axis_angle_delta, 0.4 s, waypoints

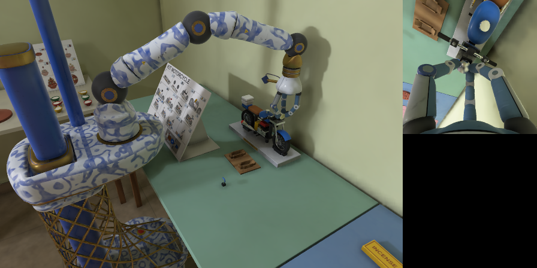R 627 -225 183, -1 0 -100, 100 -7 -1, 14, tips 0 -30 147, 7 3 146, -7 4 147. Base. Camera -70 -856 674, 40 74 -54, 87 -49 -3

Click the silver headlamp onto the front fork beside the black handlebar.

position: 0.0 0.0 -0.4; rotation: -0.74 0.64 -0.20 2.6; gripper: 0.0; thumb: 0.0 1.0 -0.3; index: -0.3 -0.5 -0.3; middle: 0.5 -0.7 -0.3
base: 0.0 0.0 0.0
